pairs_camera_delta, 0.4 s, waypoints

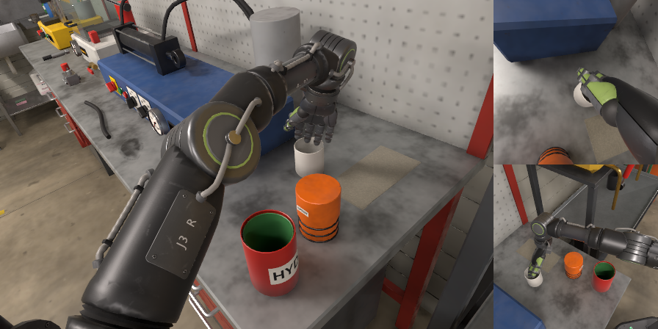R 112 -31 691, -19 96 21, 20 -17 96, 26, tips 53 94 69, 29 131 87, 5 140 91, -18 129 92, -41 111 79. Camera 539, -14 -78 -62

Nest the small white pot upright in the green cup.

position x=+7 y=+10 z=+7 rotation rx=+0.1 ry=+0.1 rz=-0.2 grip=+1 thumb thumb_x=+0 thumb_y=+0 thumb_z=+0 index index_x=+0 index_y=+0 index_z=+1 middle middle_x=+0 middle_y=+0 middle_z=+0 ring ring_x=+0 ring_y=+4 ring_z=-5 little little_x=-1 little_y=+1 little_z=-2
